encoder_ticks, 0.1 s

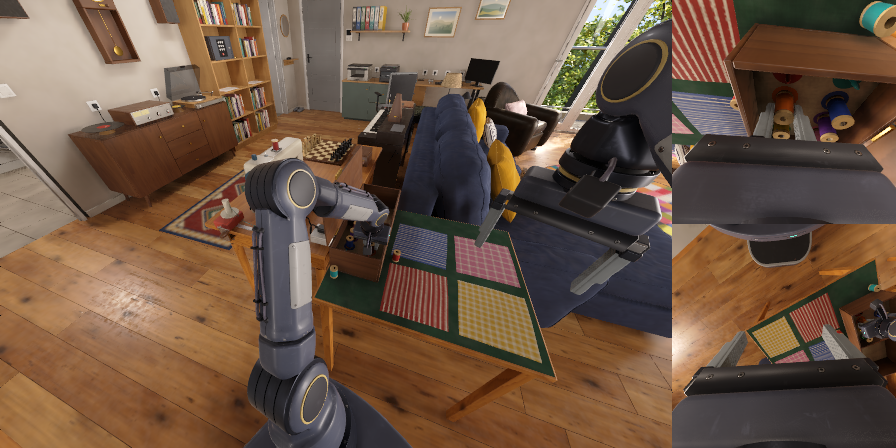R joints -57 30 -17 51 -7 113 39, 377 10 437, 0 0 -100, 0 100 0, 110. L joints 15 25 3 98 -40 39 36, 526 361 104, 31 14 -94, -41 91 0, 26. Torso joints 403. Base. Head 44 40. Camera 33 60 685, 55 53 -65, 70 -72 0
1401,2388,1853,2628,1966,3339,2488,110,2216,2329,2087,3162,1596,2489,2463,26,403,0,0,2048,2549,2508

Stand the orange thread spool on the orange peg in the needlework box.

1401,2388,1853,2628,1966,3339,2488,110,2216,2329,2087,3161,1597,2490,2462,42,403,0,0,2048,2549,2508
